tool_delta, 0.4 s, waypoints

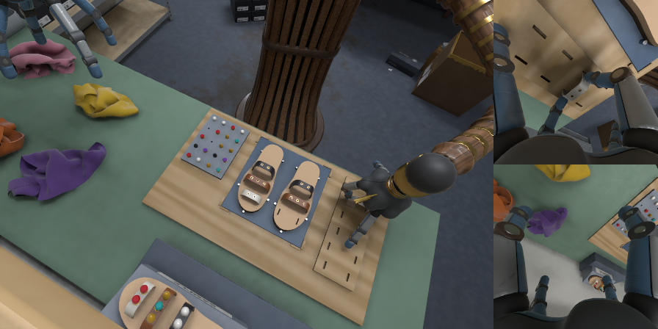R -380 392 442, -3 96 -28, 80 -14 -58, 195, tips 0 -110 179, 109 0 179, 0 109 179, -109 0 179. L 400 694 197, 3 100 6, -89 0 46, 57, tips 0 38 179, 139 0 163, 0 -39 179, -142 0 161. Camera 743, 5 91 42, 100 -6 0

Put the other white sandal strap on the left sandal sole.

R500500500t500500500m500500500 L498502453500500500485t500498499i498500501m500503499r502500501
